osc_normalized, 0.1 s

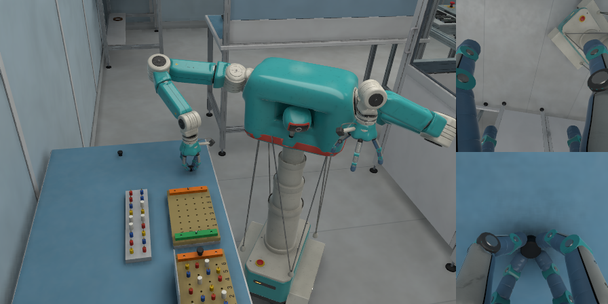R 327 -349 22, -1 0 -100, 98 -18 -1, 17, tips 0 -17 124, 15 0 124, 0 14 124, -16 0 123. L 394 273 302, 0 0 -100, 0 -100 0, 126, tips 0 73 123, 73 0 123, 0 -73 123, -73 0 123. Base. Camera 1572 289 1045, -77 -30 -56, -38 92 4

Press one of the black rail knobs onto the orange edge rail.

[0.000, 0.000, 0.000, 0.000, 0.000, 0.000, 0.96, 0.000, 0.000, 0.000, 0.000, 0.000, 0.000, 0.000, 0.000, 0.000, 0.000, 0.000, 0.000, 0.000, 0.000, 0.000, 0.000, 0.000, 0.000, -1.00, 0.000, 0.000, 0.000, 0.000, 0.000, 0.000, 0.000, 0.000, 0.000, 0.000, 0.000, 0.000, 0.000, 0.000, 0.000]
